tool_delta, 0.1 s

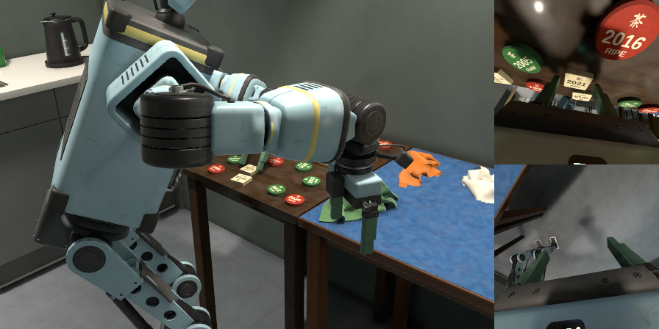R 167 485 764, 0 100 0, 27 0 -96, 110. L -13 655 1428, -36 85 -38, 74 1 -68, 62. Base. Camera 1442, -2 42 91, 100 4 0

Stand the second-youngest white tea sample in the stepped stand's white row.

R500500500 L505500506500500500500 B500500500
